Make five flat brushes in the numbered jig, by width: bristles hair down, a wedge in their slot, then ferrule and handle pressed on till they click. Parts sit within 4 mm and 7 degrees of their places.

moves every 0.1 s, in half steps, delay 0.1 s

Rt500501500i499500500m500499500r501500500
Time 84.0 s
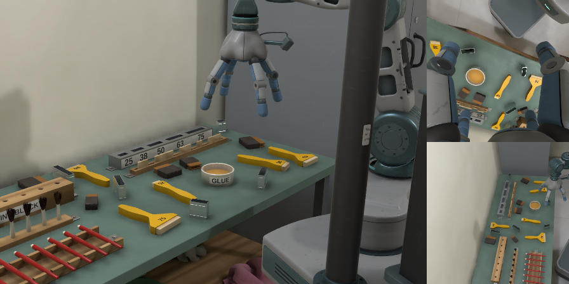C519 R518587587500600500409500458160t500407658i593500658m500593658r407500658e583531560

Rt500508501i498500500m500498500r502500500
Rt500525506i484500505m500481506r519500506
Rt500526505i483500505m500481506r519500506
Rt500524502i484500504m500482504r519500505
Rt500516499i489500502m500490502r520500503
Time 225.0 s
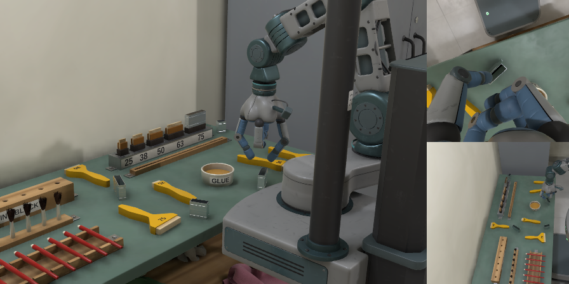C519 R533631613499600501403499525032t500474658i485500628m500524657r523500597e576524572

hold
hold
hold
R499510501500498500500
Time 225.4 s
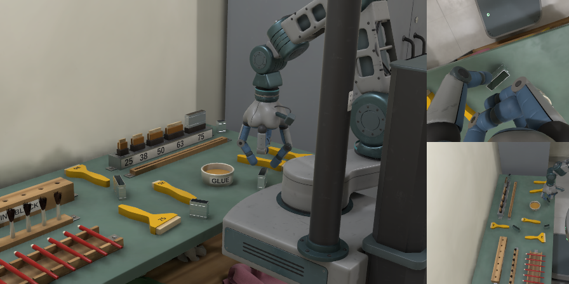C519 R534634612500600500403500525032t500474658i485500628m500524657r523500597e576524572

R500520500
R500530500
R500536500500498500500
R500532500
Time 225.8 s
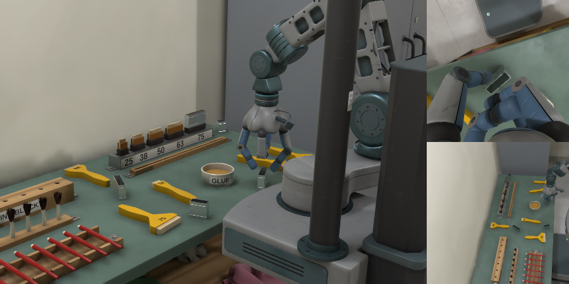C519 R534637612500600500403500524032t500474658i485500628m500524657r523500597e574525574

R500522500
hold
hold
hold
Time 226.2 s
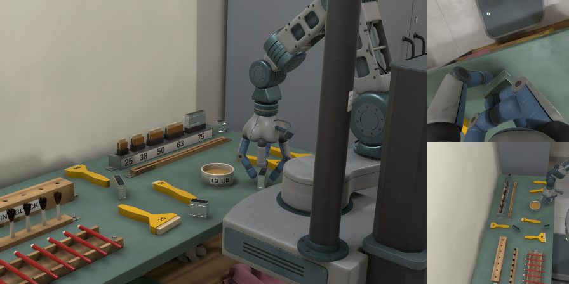C519 R534642612500600500403500524032t500474658i485500628m500524657r523500597e571527576

R500500500
Rt500511500m500492501
hold
Rm500492501
Rm500492500
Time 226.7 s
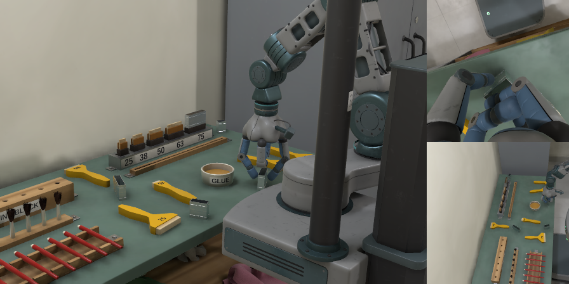C519 R534642612500600500403500524019t500481658i485500628m500519658r523500597e571527576

Rt500502499m500491499
Rt500503498m500490498
Rt500505498m500487496
Rt500507497m500485493
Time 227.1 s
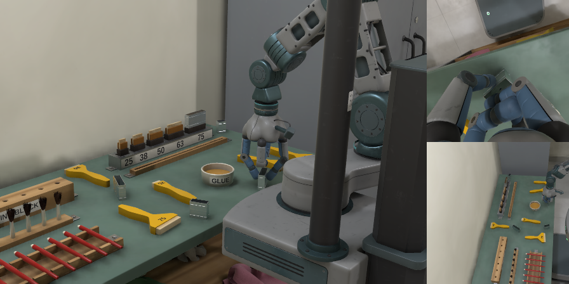C519 R534642612500600500403500524014t500482658i485500628m500515660r523500597e571526576

Rt500509495
Rt500512494m500488494
hold
hold
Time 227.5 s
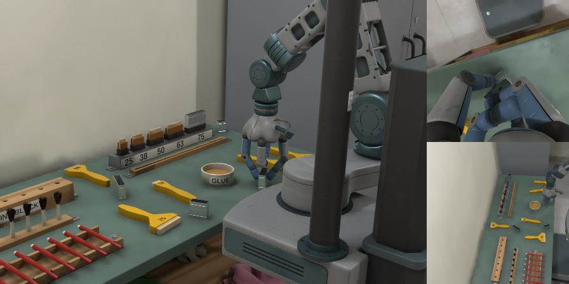C519 R534642612500600500403500524013t500482658i485500628m500514660r523500597e571526576

R499480501
R494458506
R477438520500504500500
R456430535500508500500
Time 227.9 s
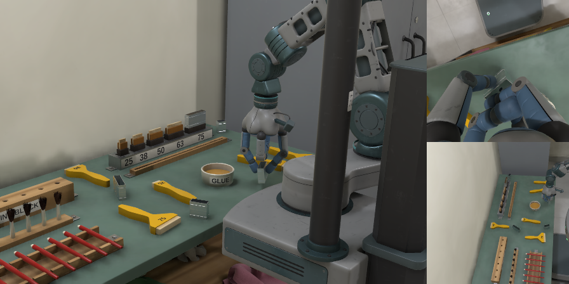C519 R533636613500600501403499524013t500484657i485500628m500515660r523500597e573525575

R435436551500512500500
R422446560500514500500
R413456566500516500500
R409462567501516501500e440526551
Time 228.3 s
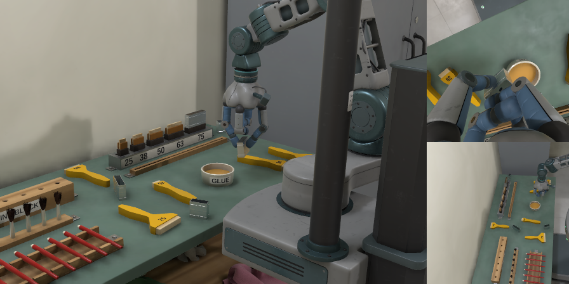C519 R519623624499600500406499533013t500484657i485500628m500515660r523500597e569525579

R408470569501518501500e436528555
R411476569501518501500e432530559
R406482570501516501500
R406484570503516500500
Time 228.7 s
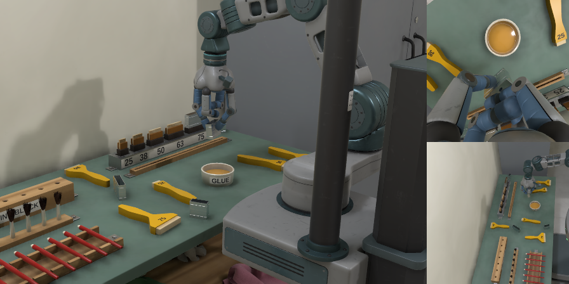C519 R500617639499600501411499545013t500484657i485500628m500515660r523500597e555531592

R406488570504518501500
R406494573503518503500
R408500572503518503500
R409506570503518503500
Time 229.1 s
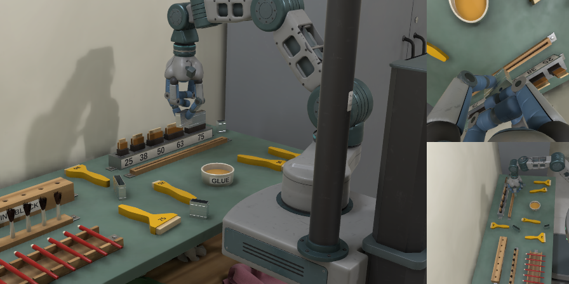C519 R480614654498600501417498556013t500484657i485500628m500515660r523500597e537539605

R416514563501516501500e415554550
R428522555501512501500e426556542
R450528538503508503500
R473528521503506503500
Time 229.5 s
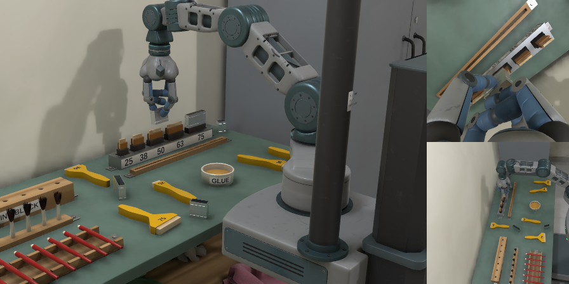C519 R463618667498600502423497564013t500484657i485500628m500515660r523500597e519550616

R490518510
hold
hold
hold
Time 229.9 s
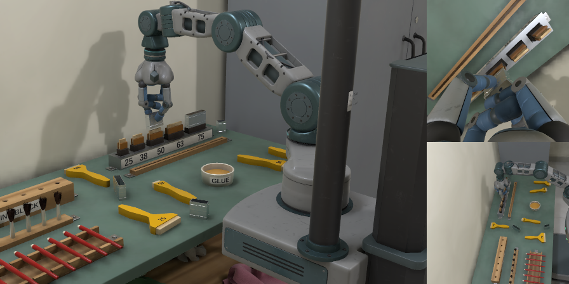C519 R460621669497600503425496566013t500484657i485500628m500515660r523500597e515553618

hold
R501502499504500504500
R504504499507500507500
R507504499508500509500
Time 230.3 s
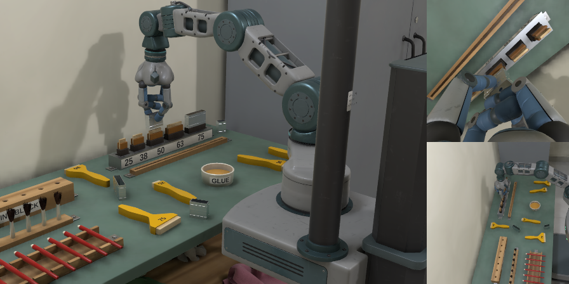C519 R460621668495600505425493566013t500484657i485500628m500515660r523500597e516553617

R504506499508500509500
R503508497506500506500
R501510499
R500510500
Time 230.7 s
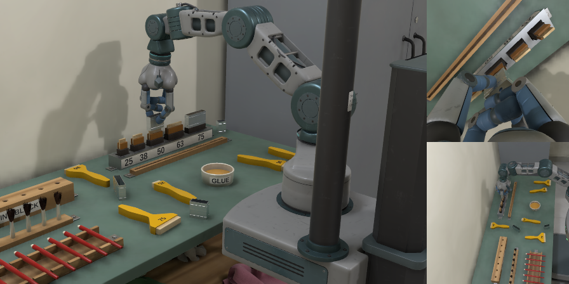C519 R461623668490599509425486565013t500484657i485500628m500515660r523500597e521550615

R497510500
R500510500
R500512500
R500512500
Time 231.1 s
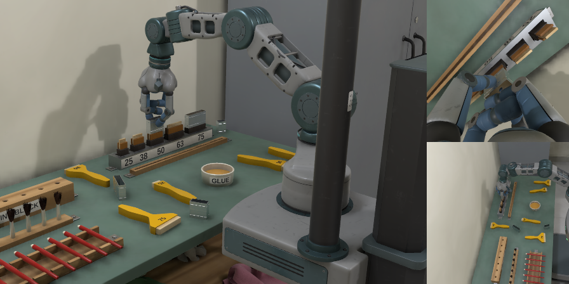C519 R461625668490599509425486565013t500484657i485500628m500515660r523500597e521551615

R500512500
R500510500
R500510500
R500510500
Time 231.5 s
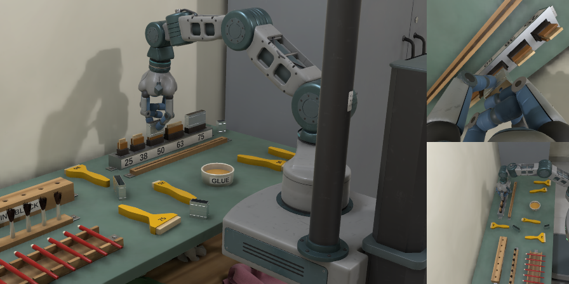C519 R461628668490599509425486565013t500484657i485500628m500515660r523500597e521552615

R500512500
R500512500
R500510500
R500512500
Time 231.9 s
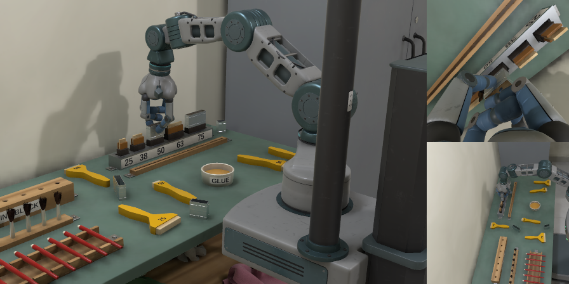C519 R461630668490599510425486565012t500484657i485500628m500516660r523500597e521553615

R500516500
R500500500
Rt500499501m500495496
Rt500499502
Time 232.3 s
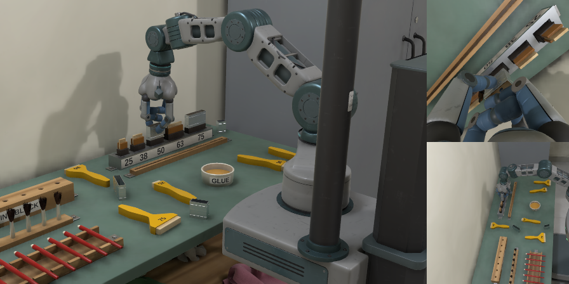C519 R461630668490599509425486565013t500485657i485500628m500516661r523500597e521552615

Rt500498503m500494496
Rt500500502m500490495
Rt500503499m500487493
Rt500488499m500499497
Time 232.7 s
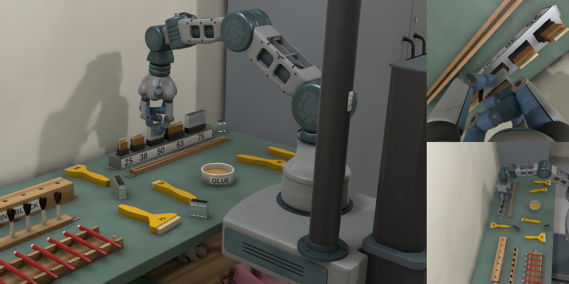C519 R461630668490599509425487565015t500481660i485500628m500514658r523500597e521553615

Rt500490498m500506500
Rt500490497m500508500
Rt500493499m500510502
R501500499t500499500m500505501
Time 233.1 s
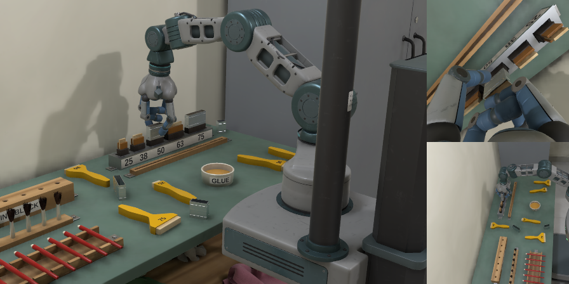C519 R461630668490599509425487565030t500470658i485500628m500519657r523500597e521553615

Rt500503500m500502500
Rt500505500
Rt500504500
hold
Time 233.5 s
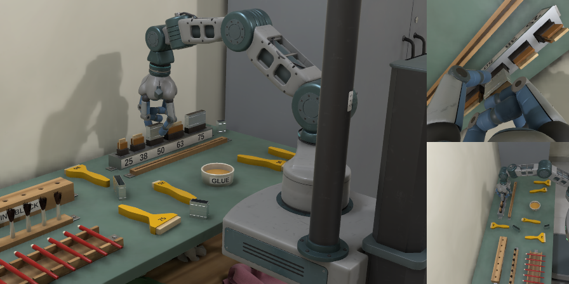C519 R461630668490599509425486565031t500472658i485500628m500522658r523500597e521552615

hold
hold
hold
hold
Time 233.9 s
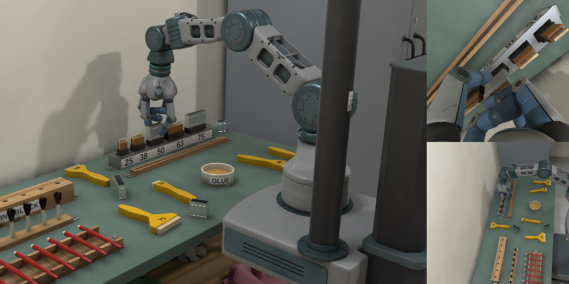C519 R461630668490599509425487565030t500473658i485500628m500522658r523500597e521552615

hold
R500478500
R503456494500502500500
R510448470499508499500
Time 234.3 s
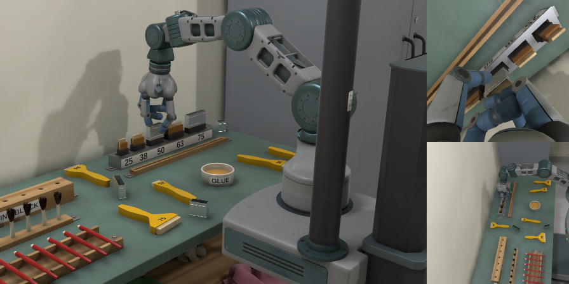C519 R461629668490599509425487565030t500473658i485500628m500522658r523500597e521552615

R519456442496518496500
R526466415494528494500
R533476397493536493500
R536484388493538493500
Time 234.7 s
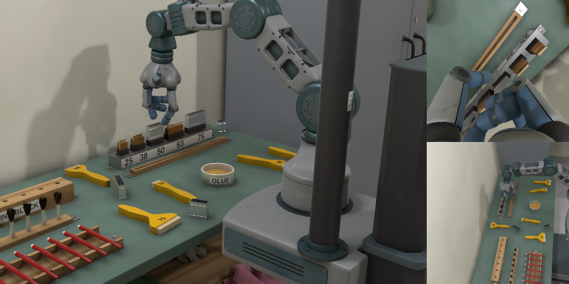C519 R466618654494600508436490576030t500473658i485500628m500522658r523500597e525544608

R536490386492538491500e540470444
R536496386493538490500
R536500386494538491500
R535504384494540491500
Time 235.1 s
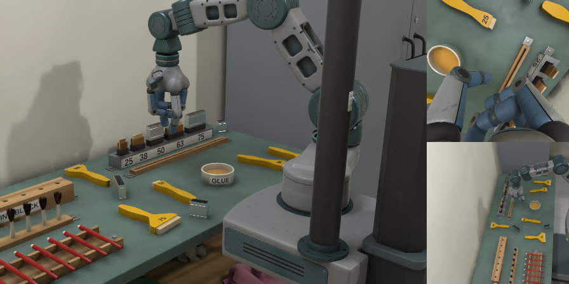C519 R474617630501600505460496591030t500473658i485500628m500522658r523500597e534536595

R536506386496540490500
R536510386494538489500
R536514386496538490500
R536516386496538490500e524494462
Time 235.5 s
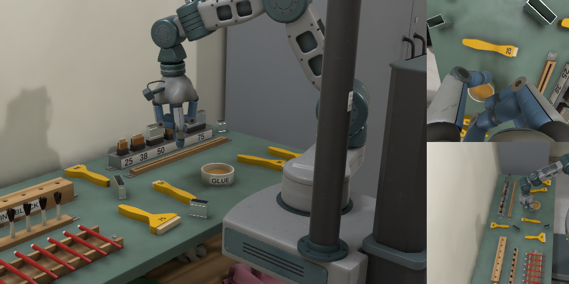C519 R481618605508600501487500599030t500473658i485500628m500522658r523500597e540531585

R536520386497538489500
R534526387497538489500
R532532393499536490500
R530538403499532490500e493496482
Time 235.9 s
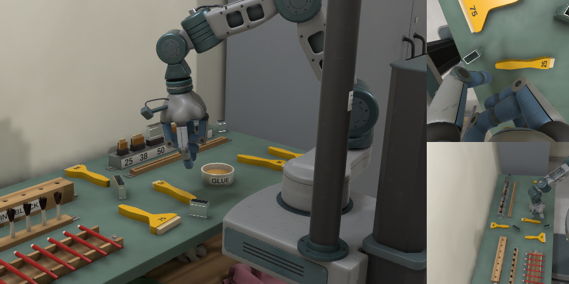C519 R489623581515599497515501599030t500473658i485500628m500522658r523500597e545529577

R526544418500528492500e482496490
R517544446499518493500e479502496
R509538472499510496500e480504500
R503522489
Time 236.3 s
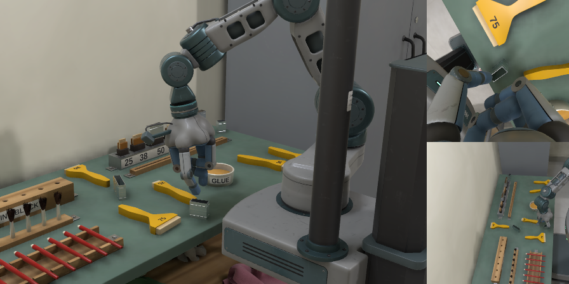C519 R494632566520598495532499595030t500473658i485500628m500522658r523500597e542529574

R500508497
hold
hold
Rt500502500m500502500
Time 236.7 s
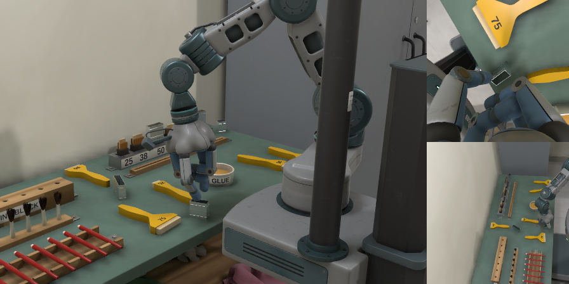C519 R494634565520598494533499594030t500473658i485500628m500522658r523500597e540529574

hold
hold
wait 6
R499510499499500501500
R497520500
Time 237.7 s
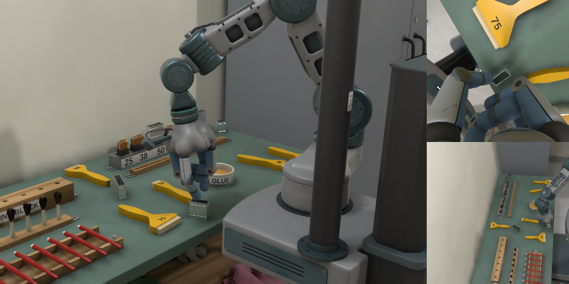C519 R494634565520598494533499594030t500475658i485500628m500524658r523500597e540529574

R497530500
R497536500
R500532500
R501522501
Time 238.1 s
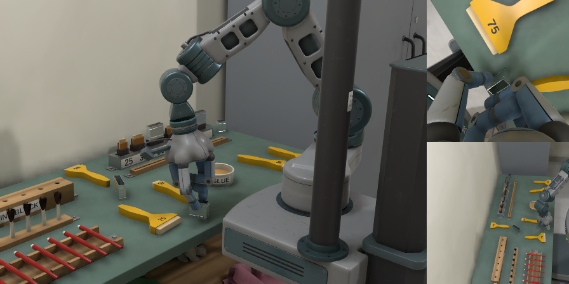C519 R494641565520598493533500594030t500475658i485500628m500524658r523500597e537531574

R500510500
hold
R500500500
hold
Rt500509500m500492501
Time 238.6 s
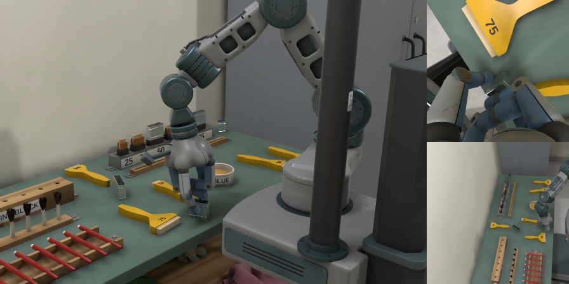C519 R494643565519598493533500594030t500475658i485500628m500524658r523500597e535532574

hold
Rm500492501
Rm500493499
Rt500502499m500489497
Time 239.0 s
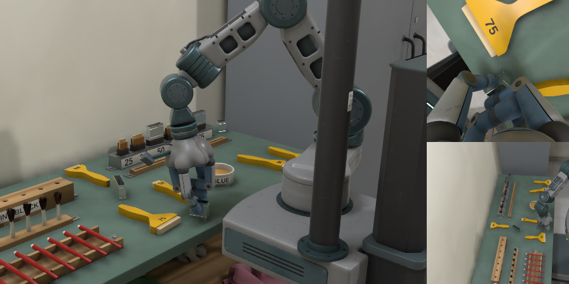C519 R494643565519598493533500594016t500483658i485500628m500517659r523500597e536532574

Rt500504498m500487496
Rt500505497m500486495
Rt500508495m500484492
Rt500510494
